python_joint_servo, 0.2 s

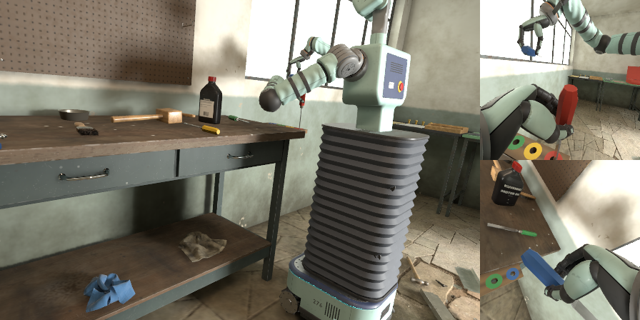R joints 84 57 -51 101 103 -94 65, 538 -125 1157, 0 0 -100, 91 42 0, 20, tips 12 20 105, 17 52 105, 4 52 105. L joints 41 43 -40 113 117 -51 24, 372 -8 1035, -50 -67 -55, -66 70 -26, 19, tips 11 -22 104, 17 -53 105, 3 -55 105. Torso joints 285. Base. Camera -593 1410 1085, 68 -70 -23, -70 -71 9
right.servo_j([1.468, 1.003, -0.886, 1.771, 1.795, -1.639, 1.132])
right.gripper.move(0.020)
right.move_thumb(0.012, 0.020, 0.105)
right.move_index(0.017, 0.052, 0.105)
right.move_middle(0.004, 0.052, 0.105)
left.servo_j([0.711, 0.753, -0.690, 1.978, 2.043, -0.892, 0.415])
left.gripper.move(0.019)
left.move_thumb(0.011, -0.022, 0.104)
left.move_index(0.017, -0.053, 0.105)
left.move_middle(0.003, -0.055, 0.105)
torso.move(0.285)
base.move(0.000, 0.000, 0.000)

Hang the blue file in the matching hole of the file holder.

right.servo_j([1.468, 1.003, -0.886, 1.770, 1.795, -1.639, 1.131])
right.gripper.move(0.005)
right.move_thumb(0.014, 0.040, 0.099)
right.move_index(0.017, 0.039, 0.100)
right.move_middle(0.004, 0.045, 0.102)
left.servo_j([0.754, 0.746, -0.722, 1.956, 2.026, -0.898, 0.466])
left.gripper.move(0.004)
left.move_thumb(0.013, -0.041, 0.098)
left.move_index(0.017, -0.042, 0.101)
left.move_middle(0.004, -0.046, 0.101)
